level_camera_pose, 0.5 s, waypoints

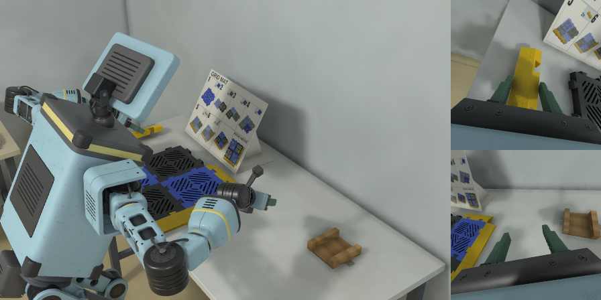R 87 989 1367, 43 57 70, 85 0 -52, 66. L -404 1129 2086, 70 66 26, 52 -22 -82, 54. Base. Camera 1978, -1 51 86, 100 3 0
R522747592543557570585500448066 L399782772570566526552478418054 B500500500

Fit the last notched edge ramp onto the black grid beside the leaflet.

L431764754573567486501478402048
